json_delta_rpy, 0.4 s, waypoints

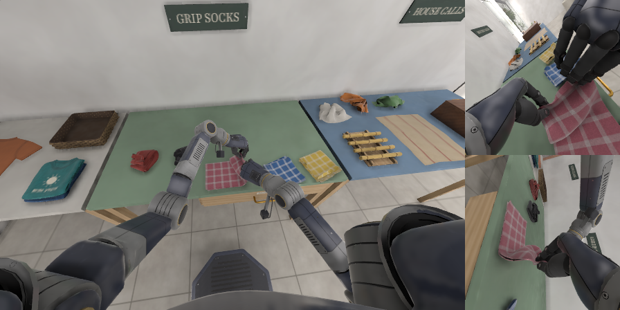R 457 -123 914, 68 -15 -72, 43 88 22, 0, tips 13 42 124, 22 51 126, 1 50 127, -13 47 122, -28 49 109. L 559 -109 897, 2 -17 -98, -13 98 -18, 0, tips 15 -37 124, 21 -51 126, 9 -51 127, -12 -47 122, -28 -49 110. Base. Camera 108 -10 1491, 61 -7 -79, -12 -99 0

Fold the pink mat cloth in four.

{"right": {"position": {"x": 0.6, "y": -37.7, "z": -18.7}, "rotation": {"roll": 9.7, "pitch": -0.2, "yaw": -6.8}, "thumb": {"thumb_x": 6.1, "thumb_y": 33.3, "thumb_z": -17.3}, "index": {"index_x": -2.9, "index_y": -19.7, "index_z": -8.6}, "middle": {"middle_x": 4.2, "middle_y": -12.4, "middle_z": -6.8}, "ring": {"ring_x": 0.0, "ring_y": 0.8, "ring_z": 0.0}, "little": {"little_x": -0.1, "little_y": 0.8, "little_z": 0.0}}, "left": {"position": {"x": 0.6, "y": -34.5, "z": -15.7}, "rotation": {"roll": 2.2, "pitch": 0.1, "yaw": 0.4}, "thumb": {"thumb_x": 4.4, "thumb_y": -32.6, "thumb_z": -15.3}, "index": {"index_x": -2.1, "index_y": 19.8, "index_z": -9.1}, "middle": {"middle_x": -3.8, "middle_y": 13.1, "middle_z": -7.0}, "ring": {"ring_x": 0.0, "ring_y": 0.1, "ring_z": -0.1}, "little": {"little_x": 0.1, "little_y": 0.0, "little_z": 0.0}}, "base": {"forward": -0.1, "left": 0.1, "turn_left": 0.0}}
